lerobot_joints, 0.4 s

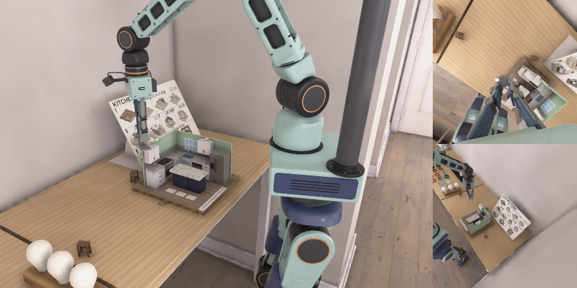R joints -31 27 -40 107 21 54 129, 487 -6 256, -1 0 -100, 54 -84 -1, 17. Torso joints 454. Base. Camera 125 918 662, 13 -90 -41, -99 -15 1
{"j1.pos": -30.7, "j2.pos": 27.0, "j3.pos": -39.5, "j4.pos": 106.8, "j5.pos": 20.9, "j6.pos": 54.4, "j7.pos": 129.1, "grip.pos": 12, "t1.pos": 453.8, "forward.pos": 0.0, "left.pos": 0.0, "turn_left.pos": 0.0}

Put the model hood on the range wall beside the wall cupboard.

{"j1.pos": -25.4, "j2.pos": 30.4, "j3.pos": -48.7, "j4.pos": 106.2, "j5.pos": 26.2, "j6.pos": 57.0, "j7.pos": 148.9, "grip.pos": 5, "t1.pos": 453.8, "forward.pos": 0.1, "left.pos": 0.2, "turn_left.pos": 0.0}
